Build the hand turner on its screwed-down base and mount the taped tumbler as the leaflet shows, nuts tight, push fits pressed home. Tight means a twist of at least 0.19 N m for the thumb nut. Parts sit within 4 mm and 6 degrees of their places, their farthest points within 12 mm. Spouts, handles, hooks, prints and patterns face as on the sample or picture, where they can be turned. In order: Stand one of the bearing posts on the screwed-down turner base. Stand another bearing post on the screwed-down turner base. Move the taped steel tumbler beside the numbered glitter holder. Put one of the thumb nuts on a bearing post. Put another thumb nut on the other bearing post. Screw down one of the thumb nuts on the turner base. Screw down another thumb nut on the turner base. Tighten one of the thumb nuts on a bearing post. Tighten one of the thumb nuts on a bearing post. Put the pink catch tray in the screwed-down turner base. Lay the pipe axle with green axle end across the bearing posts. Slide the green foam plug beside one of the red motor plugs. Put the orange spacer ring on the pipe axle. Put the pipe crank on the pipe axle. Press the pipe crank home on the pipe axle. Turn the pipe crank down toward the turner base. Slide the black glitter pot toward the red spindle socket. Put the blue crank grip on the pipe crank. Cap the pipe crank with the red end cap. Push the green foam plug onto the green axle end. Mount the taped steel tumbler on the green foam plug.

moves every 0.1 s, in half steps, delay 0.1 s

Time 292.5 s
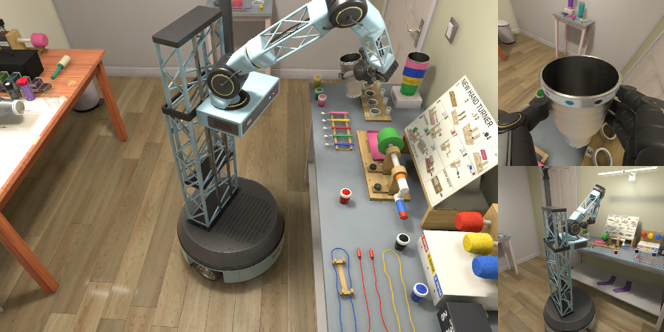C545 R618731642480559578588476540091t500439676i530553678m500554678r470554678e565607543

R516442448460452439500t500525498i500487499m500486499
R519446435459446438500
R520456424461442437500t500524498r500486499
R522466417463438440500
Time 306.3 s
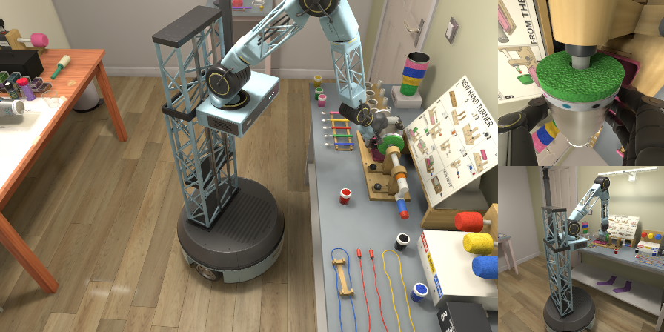C545 R635752547566568531427568506097t500437676i530555678m500556678r470556678e546597524

Rt500496500i500504500m500504500r500504500
Rt500493500i500511500m500509500r500509500
Rt500491500i500513500m500511500r500511500
Rt500490500i500513500m500512500r500512500
Rt500494500
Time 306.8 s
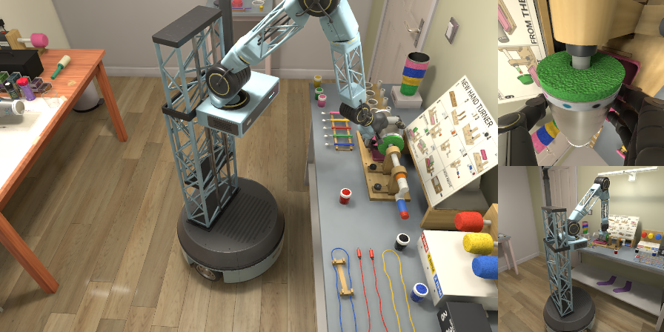C545 R635752547566568531427568506115t500429676i530567678m500567678r470567679e546597524

Rt500498500
hold
hold
R497494500
R493488501
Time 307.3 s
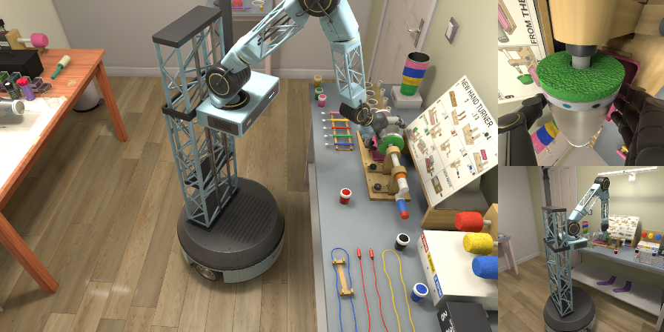C545 R635751547566568531427568506121t500427677i530571678m500571678r470571679e546597524

R483474501
R473462502e460468505
R464450501e446458510
R460446499498502501500e439454517
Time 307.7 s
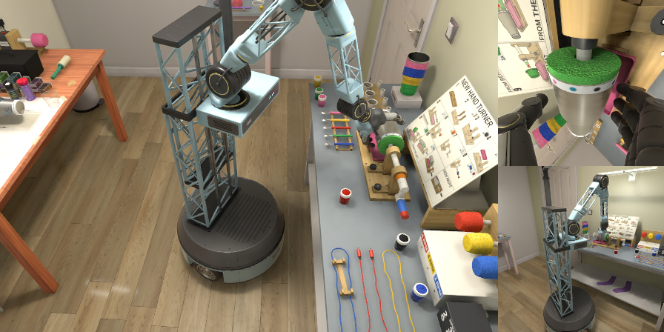C545 R630744547566568530427568507121t500427677i530571678m500571678r470571679e539591526

R462448476486506509500
R466452443470516520500
R470458426463520525500
R479468437468520521500
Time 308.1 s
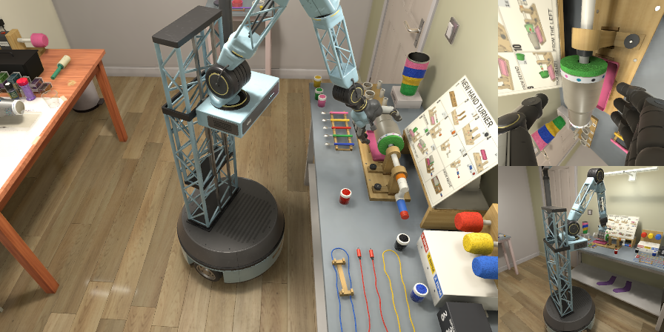C545 R622735538561578514421561503121t500427677i530571678m500571678r470571679e525580536

R486480449476516515500
R491486458480512514500
R490486459480512514500
R488484458479512515500
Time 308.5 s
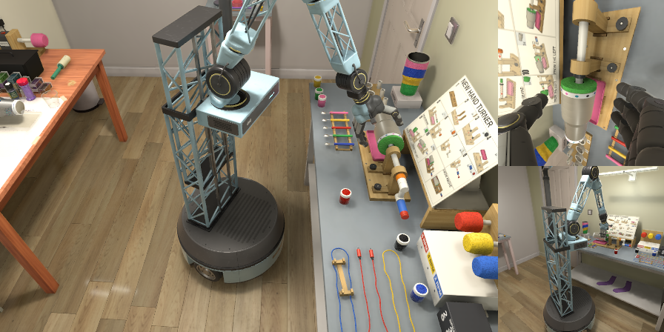C545 R620732528553585497415553502121t500427677i530571678m500571678r470571679e521576544

R489484462480512514500
R491484461480512514500
R490484459480512514500
R491484461479512512500
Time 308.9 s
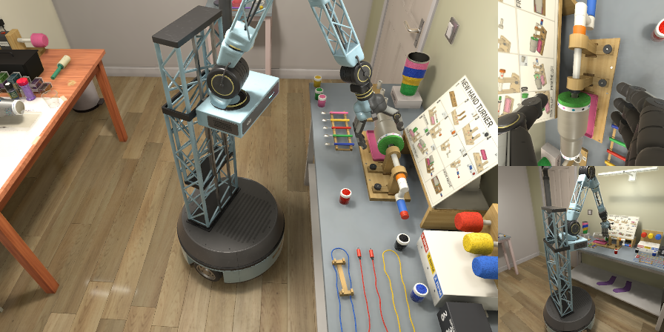C545 R617729520544588482411545503121t500427677i530571678m500571678r470571679e521575552

R491484461479512512500
R490484459477512513500e510502531
R489484455477514516500e511502520
R486478442471518519500
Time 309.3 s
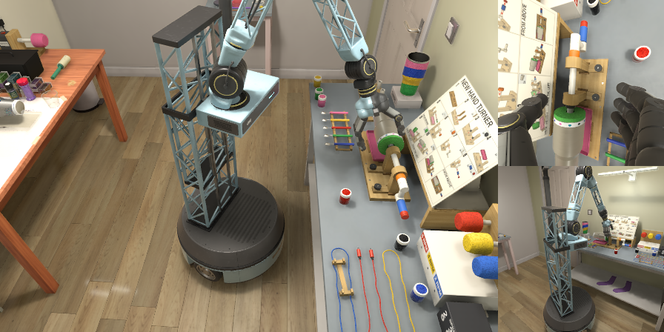C545 R614725512534588466407537504121t500427677i530571678m500571678r470571679e522575558

R485476437468518521500
R490484456476512515500
R496494483489506506500
hold
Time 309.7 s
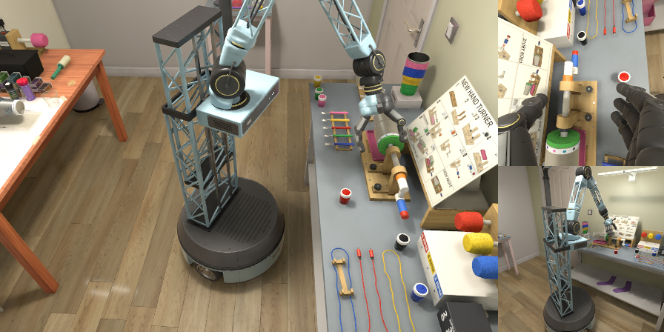C545 R612722503522585451405529508121t500427677i530571678m500571678r470571679e526576561

R500500500
hold
hold
hold
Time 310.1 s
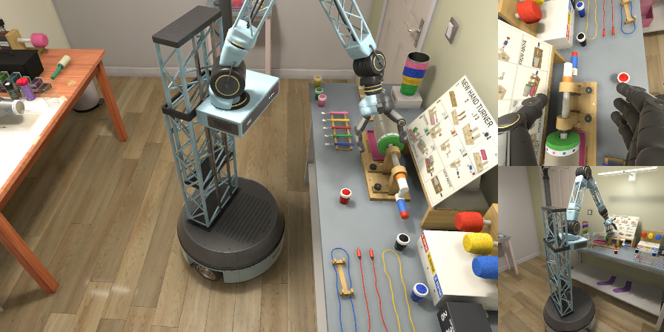C545 R612722503522584451405529508121t500427677i530571678m500571678r470571679e526576562

hold
hold
hold
hold
